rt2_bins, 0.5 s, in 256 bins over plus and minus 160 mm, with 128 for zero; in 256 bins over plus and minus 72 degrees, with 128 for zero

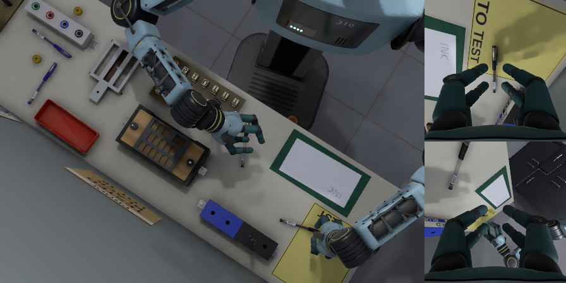R 378 -57 165, 0 74 -67, -71 47 53, 24, tips 19 -20 131, 19 20 131, -19 20 131, -19 -20 131. L 554 211 85, 0 0 -100, 100 3 0, 23, tips 19 20 131, 19 -19 131, -19 -20 131, -19 19 131. Base. Camera 525 -109 1186, -11 -4 -99, -32 95 -1

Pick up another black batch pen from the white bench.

0 128 128 128 128 128 128 200 128 128 128 128 128 128 128 128 128 128 128 128 128 129 98 128 128 128 203 128 128 128 128 128 128 128 128 128 128 128 128 128 128 128
